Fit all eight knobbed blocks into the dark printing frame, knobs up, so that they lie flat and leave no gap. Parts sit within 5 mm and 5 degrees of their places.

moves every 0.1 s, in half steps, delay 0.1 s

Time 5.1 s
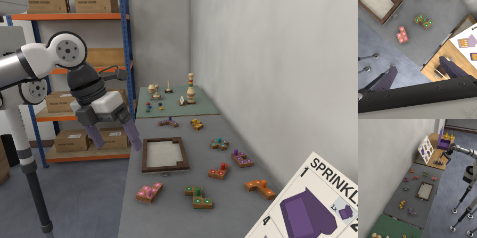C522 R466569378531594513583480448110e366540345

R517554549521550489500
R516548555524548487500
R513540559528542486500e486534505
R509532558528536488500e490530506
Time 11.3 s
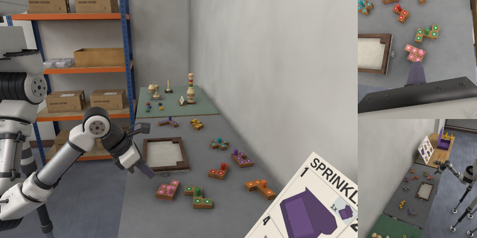C522 R480607405554581522537500407006e381618379

R521504489
R512504495
hold
hold
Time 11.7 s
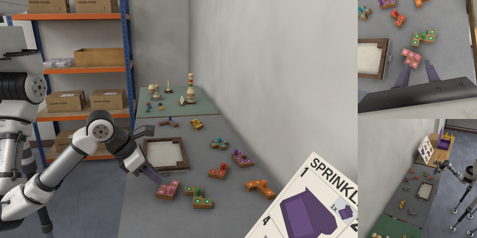C522 R484607403556580522536501407038e382617378

hold
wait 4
R507512504500502498500
R517526508
R524534510
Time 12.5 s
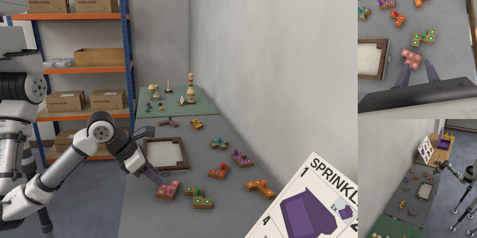C522 R485609404557580522535501406038e382618379

R526538510498500500493
R528542511e507514522
R528540513e509514523
R522530509
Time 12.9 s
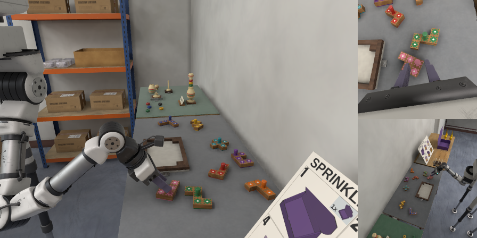C522 R491617406557580521535500406033e383621383

R515520506
R508510502
hold
hold
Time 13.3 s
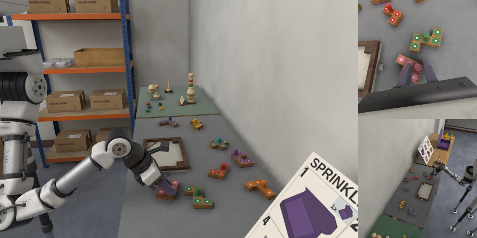C522 R493621407557580521535500406031e384622385

R498500500500500500469
hold
hold
hold
hold
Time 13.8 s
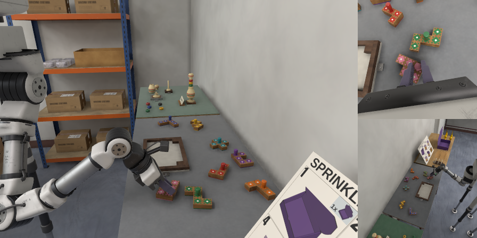C522 R493621407557579521535500406015e384622385

hold
R500496500
R500480500
R500460500
R500440498
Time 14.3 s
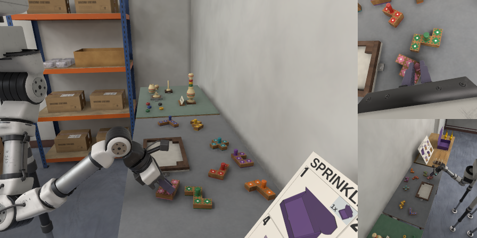C522 R493619407557580521535500406015e384622384

R500432500
R502452500
hold
hold
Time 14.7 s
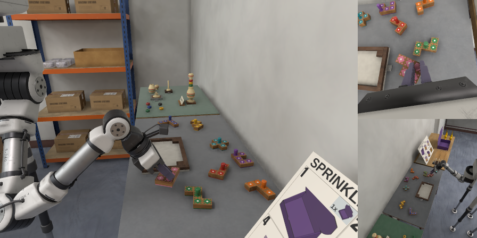C522 R493607407557580521535500406015e390616377

R500500500
R498500501500502500500
R493496511500510500500
R491494522500520500500
